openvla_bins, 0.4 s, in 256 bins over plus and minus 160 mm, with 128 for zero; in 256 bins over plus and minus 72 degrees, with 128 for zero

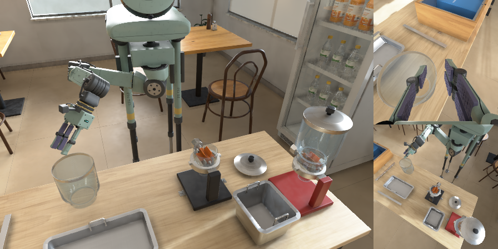R -436 79 899, -47 88 -8, -78 -37 50, 35. Camera 1554, 1 -82 -57

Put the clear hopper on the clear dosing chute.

125 136 130 128 128 128 60
